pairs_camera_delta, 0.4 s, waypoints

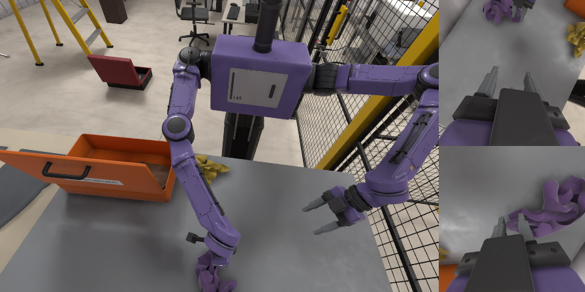R -2 365 679, -5 62 78, -2 78 -62, 29. L 280 220 598, -59 60 54, -23 -77 60, 58. Base. Camera 1657, 4 -62 -78

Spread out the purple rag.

R: position x=+0 y=+18 z=+22 rotation rx=-0.1 ry=+0.0 rz=+0.1 | L: position x=+0 y=+0 z=+0 rotation rx=+0.0 ry=+0.0 rz=+0.0
